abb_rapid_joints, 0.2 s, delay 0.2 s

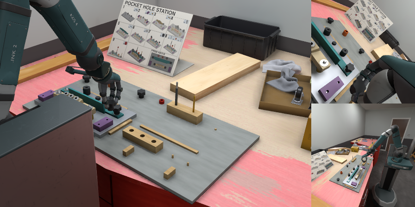R joints 78 18 129 -4 0, 174 -466 144, 0 0 -100, 21 -98 0, 25, tips 15 24 124, 24 65 125, 6 64 125. Torso joints 753. Base. Camera -636 299 779, 54 -67 -50, -77 -63 1
MoveAbsJ [78.0,17.8,128.7,-3.6,0.0], vmax, fine, tool0;
g_MoveTo 25.4;
Set_thumb [14.8,23.9,124.4];
Set_index [23.9,64.9,125.2];
Set_middle [5.8,63.6,125.2];
Set_torso [752.6];
Set_base [0.0,0.0,0.0];

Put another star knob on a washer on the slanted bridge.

MoveAbsJ [78.3,17.7,128.8,-3.6,-0.2], vmax, fine, tool0;
g_MoveTo 10.2;
Set_thumb [15.2,38.1,121.3];
Set_index [22.8,57.8,123.2];
Set_middle [5.7,57.4,123.1];
Set_base [88.8,0.4,0.6];
